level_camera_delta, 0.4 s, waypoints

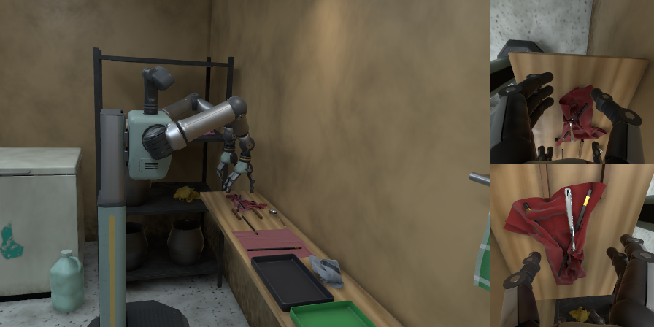R 15 608 2021, -7 100 -2, -93 -7 -37, 108, tips 0 -62 148, 23 79 144, 0 64 149, -23 82 142. L -55 600 2201, 1 100 0, 96 -1 27, 59, tips 0 39 145, 23 -38 147, 0 -38 147, -23 -38 146. Base. Camera 691, 1 23 97, 100 -6 0

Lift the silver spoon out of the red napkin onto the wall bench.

R500500501500501500518t500485497i500523485m500511498r500520487 L500500500500500501501t500500500i500501500m500499500r500499500
